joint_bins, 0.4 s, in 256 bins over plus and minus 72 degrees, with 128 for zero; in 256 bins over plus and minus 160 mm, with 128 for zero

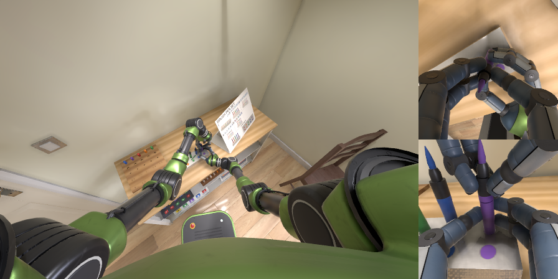R joints -2 10 42 99 -72 -35, 587 -33 65, 85 52 -10, 53 -85 0, 8, tips 0 -13 145, 12 11 145, -12 12 145. L joints -24 29 62 29 -82 103, 587 -37 109, 4 17 -99, -16 -97 -17, 4, tips 0 10 144, 12 -10 146, -12 -11 146. Torso joints 747. Base. Camera 104 -11 939, 53 -8 -84, -15 -99 0

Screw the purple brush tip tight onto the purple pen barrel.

128 128 128 128 128 128 0 128 128 128 128 128 128 128 128 128 126 140 108 114 93 50 0 128 129 129 128 127 129 128 127 129 128 128 128 128
